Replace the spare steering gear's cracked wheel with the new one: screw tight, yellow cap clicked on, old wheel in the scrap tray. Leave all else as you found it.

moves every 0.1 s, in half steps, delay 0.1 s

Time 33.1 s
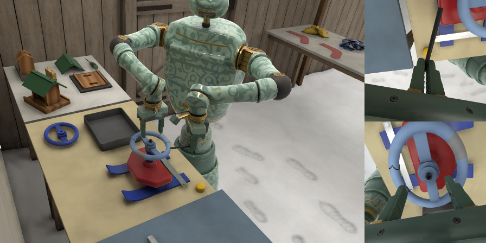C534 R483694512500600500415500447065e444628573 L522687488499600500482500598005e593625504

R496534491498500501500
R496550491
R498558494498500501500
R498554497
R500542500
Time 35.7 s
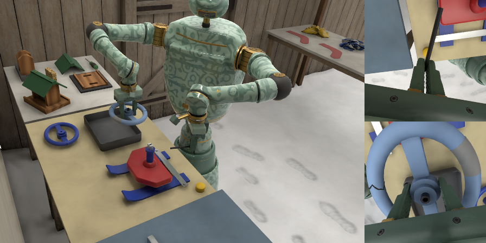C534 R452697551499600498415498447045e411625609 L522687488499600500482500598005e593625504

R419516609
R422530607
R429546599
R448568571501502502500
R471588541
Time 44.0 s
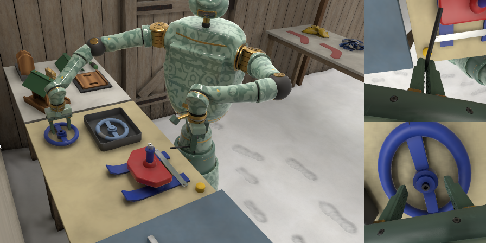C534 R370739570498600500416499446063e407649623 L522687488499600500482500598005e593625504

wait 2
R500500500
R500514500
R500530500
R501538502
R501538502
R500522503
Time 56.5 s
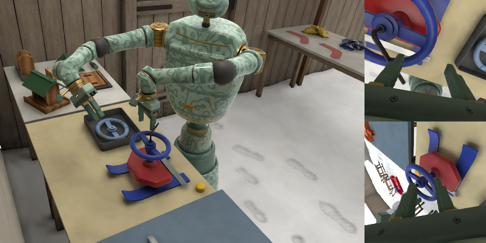C534 R432679512561571465439571536030e414641602 L480696533499600500435500576070e547621515

L534500391
L478500389
L432500411
L399500458
L388500506
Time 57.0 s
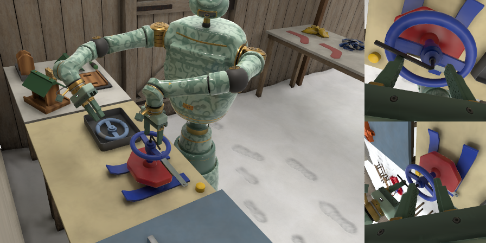C534 R432679512561571465439571536030e414641602 L482696508500600501435499576070e553626511

L401498558
L432498597
L486498612e485472513
L535498608
L581500577
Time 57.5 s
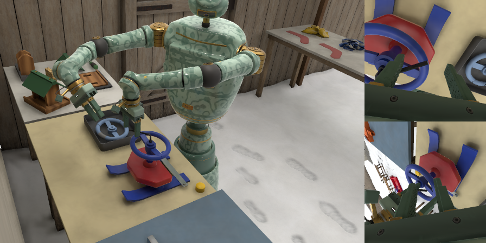C534 R432679512561571465439571536030e414641602 L463696524500600500435500576070e534628523

L609498537
L612498480
L596500434
L555502400
L509502387
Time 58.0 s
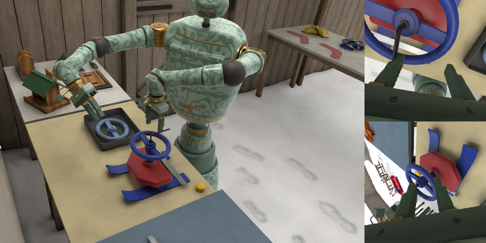C534 R432679512561571465439571536030e414641602 L487696527499600500435499576070e555620511

L455500402
L415500428
L391498481
L389498532
L415498580
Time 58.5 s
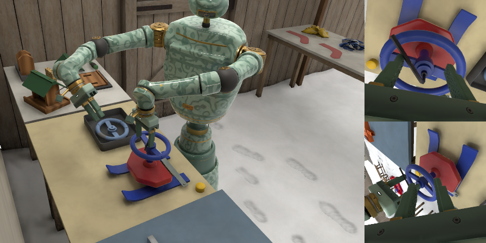C534 R432679512561571465439571536030e414641602 L474696507500600501435499576070e545628516

L455498608
L507498611e506462501
L555498598
L597498558
L616500512
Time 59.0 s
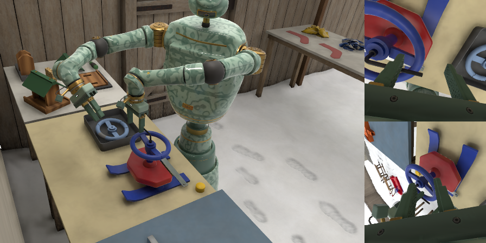C534 R432679512561571465439571536030e414641602 L468696531500600500435500576070e538623521

L605500457
L581500418
L539500402
L502500409
L487498435
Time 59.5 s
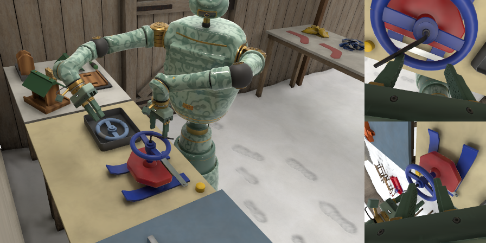C534 R432679512561571465439571536030e414641602 L490696520499600501435499576070e559621510

L487500469499494498500
L490500490499460498500
L490498497498422501500
L491496502498404501500
L491498502500400500500
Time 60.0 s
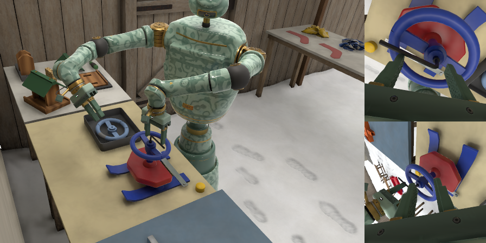C534 R432679512561571465439571536030e414641602 L487696510500600501416500555070e556621511

L491498502500400500500
L491498502500398500500
L492498503500400500500e487482512
L492498503500406500500e487484512
L496498501498442501500e490490507
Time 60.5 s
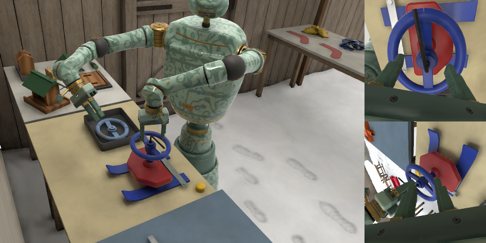C534 R432679512561571465439571536030e414642602 L485696511500600501406500465070e552615514

L497498500498478501500
L501498502
hold
L500500500500500500476
L503500500500494500500
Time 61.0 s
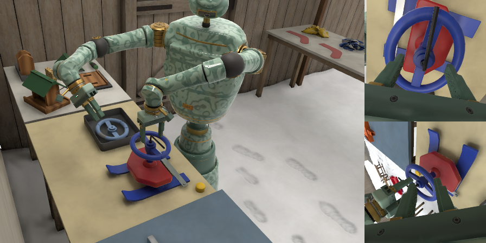C534 R432679512561571465439571536030e414641602 L484696511500600500418500442070e551613515

L506500501500490500460
L504498502500492500460
L501498502500498500479
hold
L501498502500502500500
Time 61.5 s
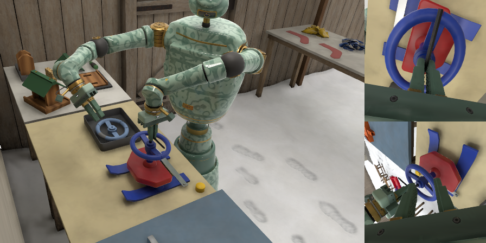C534 R432679512561571465439571536030e414641602 L485696511500600500422500438005e551613515

L500500500500512500500
L500500500500526500500
L497500500500546500500
L496500498500562500500
L494500499500572500500
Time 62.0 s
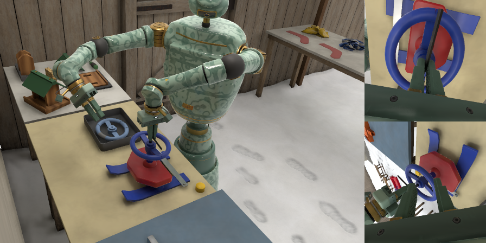C534 R432679512561571465439571536030e414641602 L484696510500600500411500454005e551615514

L496502501500574500500
L494502502500574500500
L494502502502574499500
L495502504502574499500
L495502504503574500500
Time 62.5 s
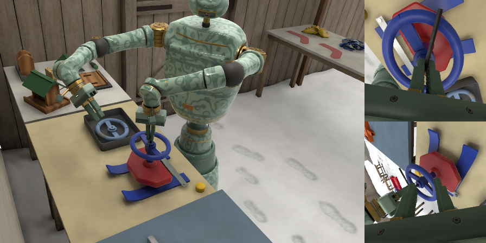C534 R432679512561571465439571536030e414641602 L482696510500600500402500518005e552621513

L498502504502558499500
L500502503502542499500
L500502503500526497500
hold
L500502503499508498500
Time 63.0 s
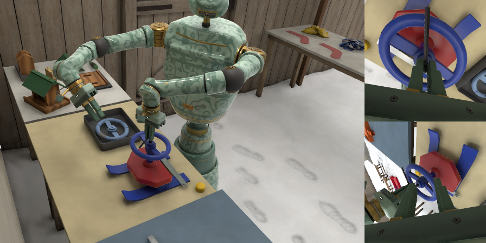C534 R432679512561571465439571536030e414641602 L481696510499600501418499557008e553625512

hold
hold
L501500502500476497500
L503498500500450497500
L504494499499460498500
L503492500499482498500
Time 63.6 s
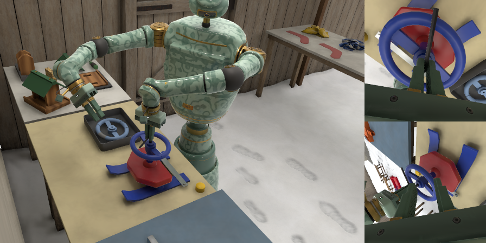C534 R432679512561571465439571536030e414641602 L482696511500600501408499540005e552624512

L503490500500490500500e498482504
L503488500500490500500e500484503
L501482502501494502500
R503500500500500500497 L501476504503500508500
R517498500 L502476513513506525500
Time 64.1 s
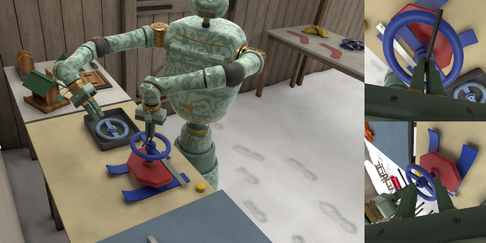C534 R432679512561571465439571536030e414642602 L482693510500600501404499528005e552620513

R539500496 L505478521523512545500
R574500490 L507480530530518565500
R604502486 L508480534533522575500
R623502484 L510480530529518570500
R626502482500500500500 L508482521522512556500
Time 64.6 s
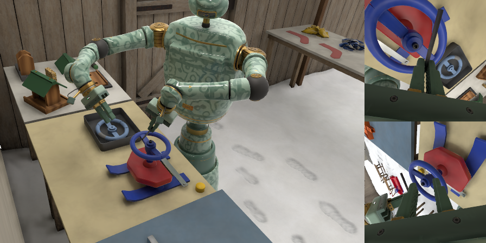C534 R446679510561571465439571536027e415643602 L483687517459588524419453535005e577631504

R615506485 L503490515512508533500
R598510485 L502496506505504514500
R569518486 L500498503501500504500
R548524487
R527520490 L501500502500500500500
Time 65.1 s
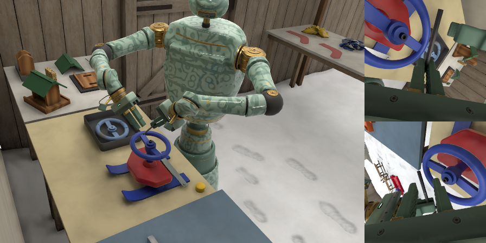C534 R474682505561571465439570536027e420646594 L484685520439571535438429533005e590642504

R514514495
R505506496
R502500499500500500473
hold
hold
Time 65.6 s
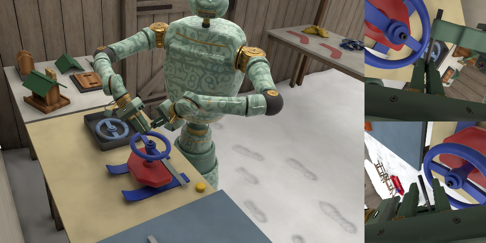C534 R478685503561571465439571536009e423648592 L484685520439571535438429533005e590642504

hold
hold
hold
L500498500500500500521
hold
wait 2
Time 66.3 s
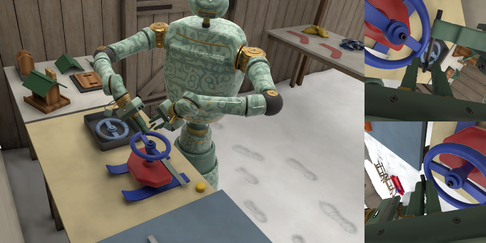C534 R478685503561571465439571536005e423648592 L484685520439571536438429533026e590642504

L507492500
L517482493
R492498506500496503500 L533474483497500500536
R477500512496492508500 L551476478493504498500
R448504524492484516500 L576486469486510491500
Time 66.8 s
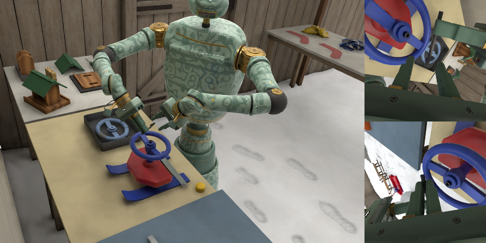C534 R477685504561572466437570534005e423648592 L489681517439571535437430534053e593640504

R417510539487474527500 L604498458478516484500
R390516549486462535500 L622512450470522480500e568472515
R379526555485454541500 L631526448468526477500e569476519
R379540555485450543500 L625544450467530472500
R380552553486444545500 L617566453466534468500
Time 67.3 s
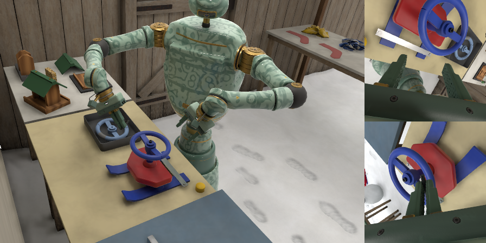C534 R451690515548584473414550503005e415642601 L518684505456587525437451560062e610635507

R384568551492440546500 L596594462468534467500
R394584545495436544500 L565616474471532467500
R408602540496434542500 L538628484475532469500
R423614534500432540500 L520626493480528473500
R440624527503434538500 L510618497483524477500
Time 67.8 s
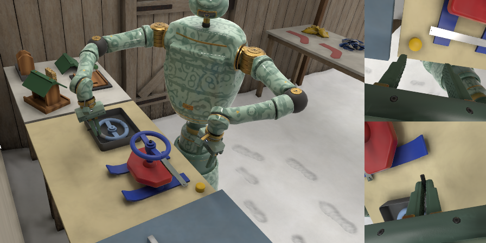C534 R423711527523597488415514449005e413642605 L536711497487599509450486585062e613640508

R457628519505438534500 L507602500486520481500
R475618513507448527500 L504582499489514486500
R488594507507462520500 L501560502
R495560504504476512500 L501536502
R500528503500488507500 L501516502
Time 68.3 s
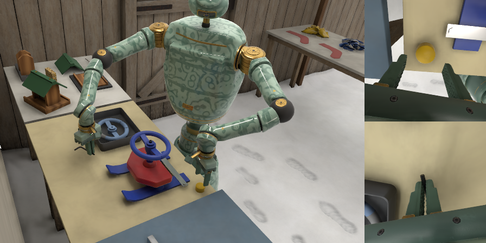C534 R414740531502600500446501416005e420653597 L537733497500600501460499592062e603651507

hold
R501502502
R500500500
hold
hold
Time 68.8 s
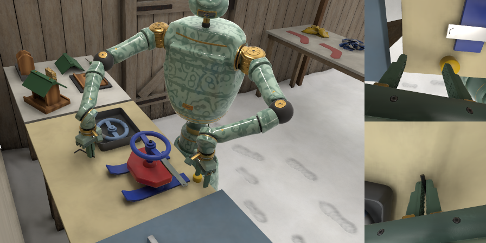C534 R414742531500600500448500414005e421655596 L537734497500600501460499592062e603652507

hold
L499486508
L495474521
L490478550
L485492573e488492497
L487510564
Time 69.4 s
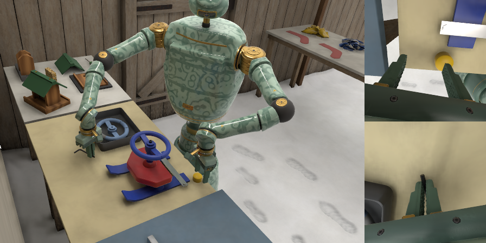C534 R414742531500600500448500414005e421655596 L536731502499600500460499592062e604650507

L491522539
L497520520
L500508507
hold
hold
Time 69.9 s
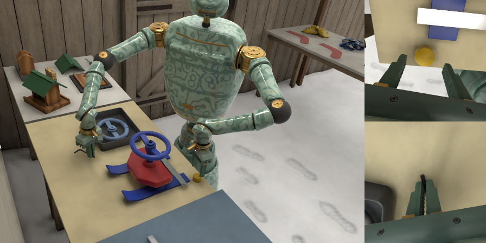C534 R414742531500600500448500414005e421655596 L534734511500600501460499592062e601652507

L500500500
hold
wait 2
R501512502 L501516502499500498494
R501526502 L503534500
R502528499 L503546500
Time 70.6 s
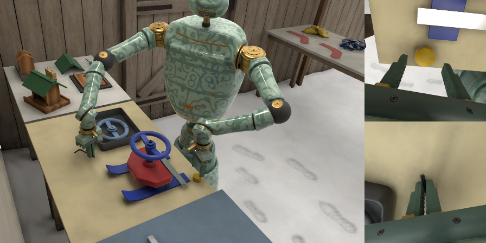C534 R414743531500600500448500415005e422655596 L534736511500600500460500592056e600653507

R500520500 L503546500
R501510502 L501536502
R501502502500500500525 L501522502
L500508500
hold
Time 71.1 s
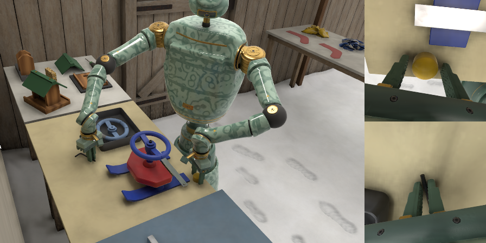C534 R414747531500600500448500414026e424659595 L534746511500600500460500592056e599658508

hold
L501498502500500500460
L500500500500500500460
L500500500500500500460
hold
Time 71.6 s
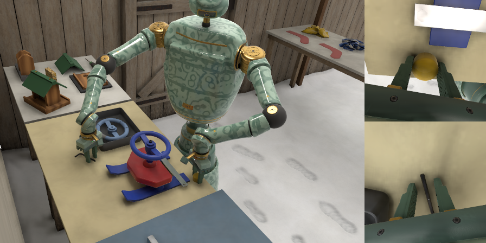C534 R414747531500600500448500414030e424659595 L534746511500600500460500592040e598659508

R500498500 L501498502
R500484500 L501486502
R500462500500500500529 L500470500500502500500
R501432502 L500446500500510500500
R500412503 L500424500500518500500
R500414503 L498398501500526500500
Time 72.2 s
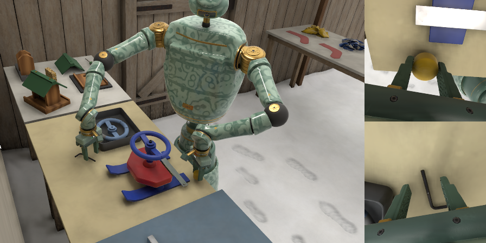C534 R414740531500600500448500414059e421653597 L534740511500600500463500593039e600655508

R500430500 L497380500500534500500
R500458500 L493370500503540500500
R500482500 L488368501502542499500
L467374502502546499500
L440384502502552499500
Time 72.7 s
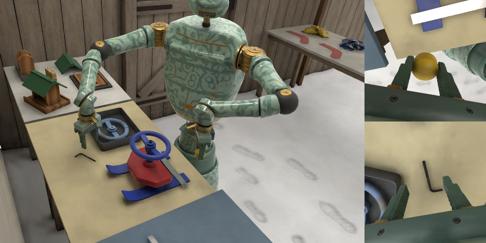C534 R414725531500600500448500415059e417644599 L533709511499600500493500600039e604639506

L408410503502554499500
L384440504500552500500
L372472505500548503500
L366490507500544503500
L370506506500540503500
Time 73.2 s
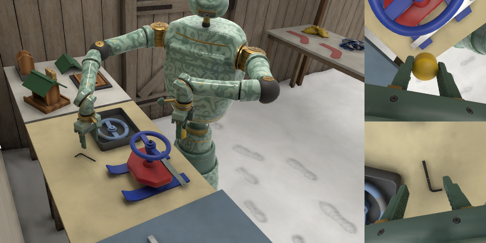C534 R414725531500600500448500415059e417644599 L509689512501600501539499592039e580630504

L384514504498538501500
L418520503498530501500
L454524502500520503500
L483516500500510503500
R503498500
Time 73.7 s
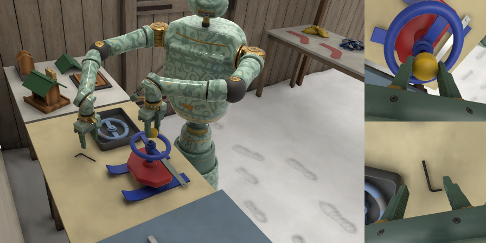C534 R414725531500600500448500415059e417644599 L483692513501600501565499576039e555635510

hold
hold
L500518500498500501500
L500534500
L500540500
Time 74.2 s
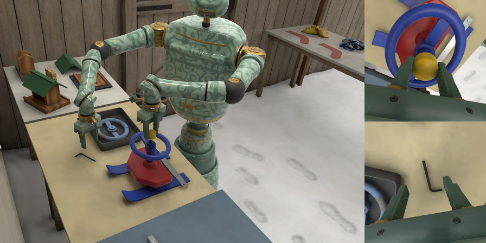C534 R414725531500600500448500415059e417644599 L482694513500600500566500575039e555637510

L500534500
L500522500
L500510500
hold
L501500502497500500500
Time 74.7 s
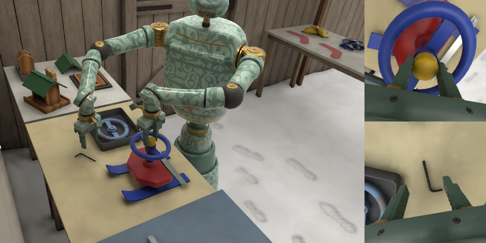C534 R414725531500600500448500415059e417644599 L482702513499600500566500575039e555642510

hold
L501498502500500500500
L501500502
L500508500
L500516500
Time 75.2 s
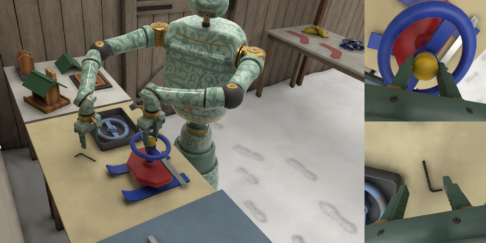C534 R414725531500600500448500415059e417644599 L482702513500600500566501575039e555642510

L501522502
L501526502
hold
L503520500
L503510500
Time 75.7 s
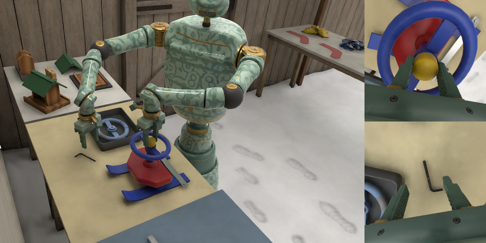C534 R414725532500600500448500415059e417644599 L482703513499600499566501575039e554642511

L501498502
L501496502
hold
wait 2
L501498502
L503500500500500500530
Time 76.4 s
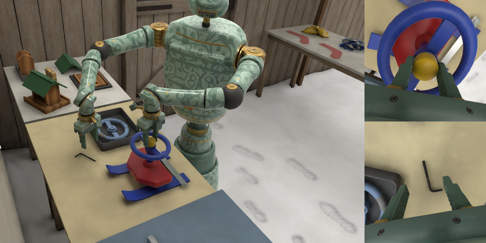C534 R414725531500600500448500415059e417644599 L482703513499600499566501575039e555642510

hold
hold
hold
L500496500
L498482501
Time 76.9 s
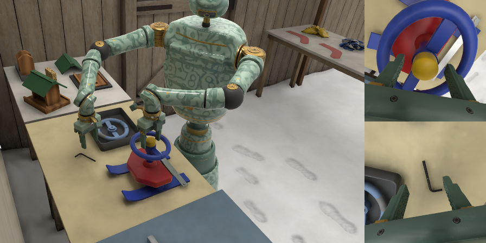C534 R414725531500600500448500415059e417644599 L482703513499600499566501575069e555642510

L501462502500500500510
L511432494
L520408490
L525406487
L523426488
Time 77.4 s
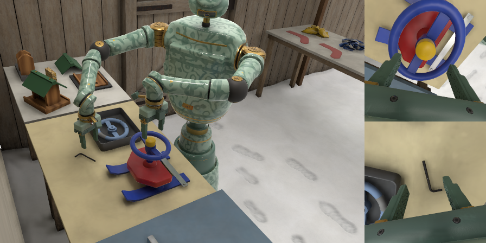C534 R414725531500600500448500415059e417644599 L485687511499600499566501575079e557634509

L514456492
L506482498
L503496500
hold
hold
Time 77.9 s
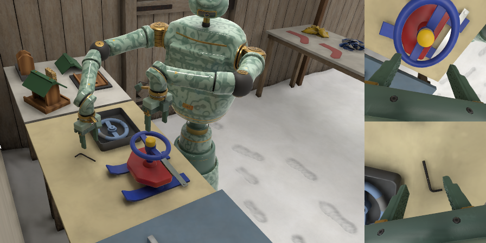C534 R414725531500600500448500415059e417644599 L488679510500600499566501575079e560627508

hold
hold
hold
hold
hold
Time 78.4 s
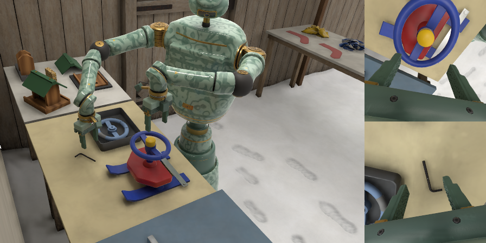C534 R414725531500600500448500415059e417644599 L488679510500600499566501575079e560627508

done
